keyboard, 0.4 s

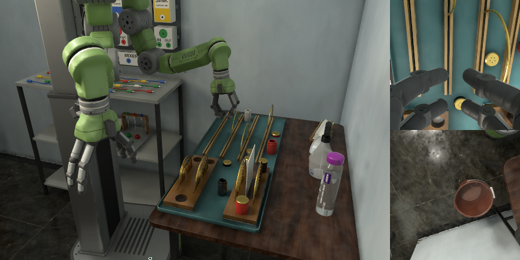R -210 424 644, 0 100 1, 61 0 79, 126, tips 18 -74 147, 18 74 147, -18 74 147, -18 -74 147. L 120 538 1210, 14 99 -5, 93 -15 -32, 14, tips 18 15 147, 18 -15 146, -18 -15 146, -18 15 146. Base. Camera 698, 0 45 89, 100 1 0

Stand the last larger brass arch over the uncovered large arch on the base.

L> d35 f10 w85
